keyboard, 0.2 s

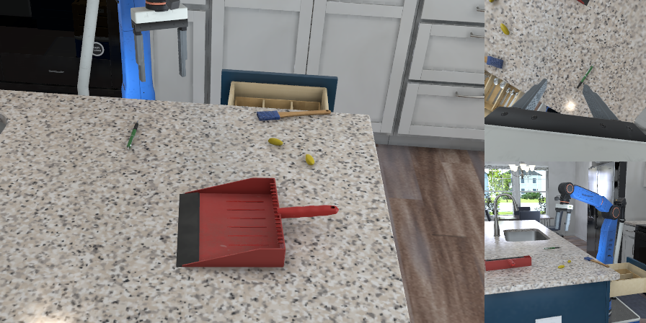R -164 775 1540, 5 99 -14, -93 -1 -36, 92. Camera 1849, 3 56 83, 100 -5 0

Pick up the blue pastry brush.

> d36 f9 w9 k1 e8 x4
